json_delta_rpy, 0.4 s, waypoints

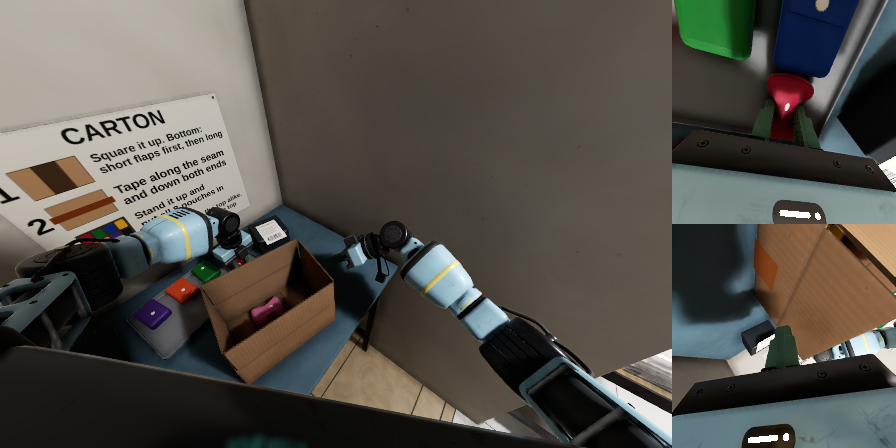R 500 94 143, -4 83 -55, -87 24 43, 0. L 527 405 26, 1 1 -100, 92 -40 0, 27. Base. Head 9 41. Camera 95 12 649, 74 11 -66, 15 -99 0

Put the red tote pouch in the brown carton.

{"right": {"position": {"x": 0.1, "y": 0.0, "z": 0.4}}, "left": {"position": {"x": -16.8, "y": -47.1, "z": 143.6}, "rotation": {"roll": -0.2, "pitch": -4.6, "yaw": 23.0}}, "head": {"pan": 0.2, "tilt": 0.1}}
